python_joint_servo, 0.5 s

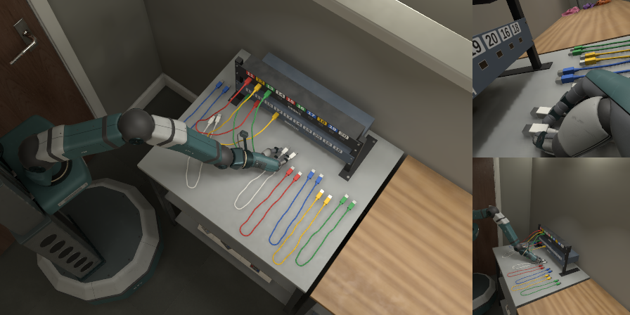R joints 37 62 83 -31 69, 691 -429 811, 85 7 -53, 8 -100 0, 2, tips 16 35 124, 16 59 124, 7 44 64. Torso joints 573. Base. Camera 111 -866 2480, 25 29 -92, 75 -67 -1
arm.servo_j([0.645, 1.090, 1.453, -0.540, 1.210])
arm.gripper.move(0.002)
arm.move_thumb(0.016, 0.035, 0.124)
arm.move_index(0.016, 0.059, 0.124)
arm.move_middle(0.007, 0.044, 0.064)
torso.move(0.573)
base.move(0.000, 0.000, 0.000)

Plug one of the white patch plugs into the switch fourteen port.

arm.servo_j([0.635, 0.956, 1.506, -0.463, 1.233])
arm.gripper.move(0.000)
arm.move_thumb(0.016, 0.041, 0.122)
arm.move_index(0.017, 0.054, 0.123)
arm.move_middle(0.007, 0.045, 0.063)
